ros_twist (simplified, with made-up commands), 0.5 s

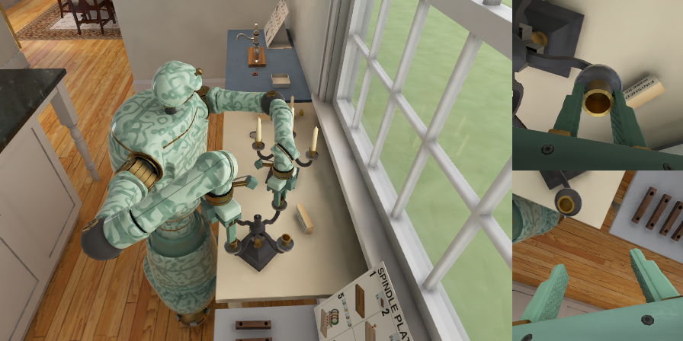R 415 -342 338, 0 0 -100, 83 -56 0, 69. L 503 -53 175, -1 -3 -100, 31 95 -3, 28. Base. Camera 655 -817 1023, -22 70 -68, 95 30 0

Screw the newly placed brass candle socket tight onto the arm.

right_twist: {linear: {x: 0.000, y: 0.000, z: 0.000}, angular: {x: 0.00, y: 0.00, z: 0.00}}
right_gripper: {position: 0.069}
left_twist: {linear: {x: 0.000, y: 0.000, z: 0.001}, angular: {x: -0.03, y: -0.06, z: -2.01}}
left_gripper: {position: 0.000}
cmd_vel: {linear: {x: 0.000, y: 0.000}, angular: {z: 0.000}}
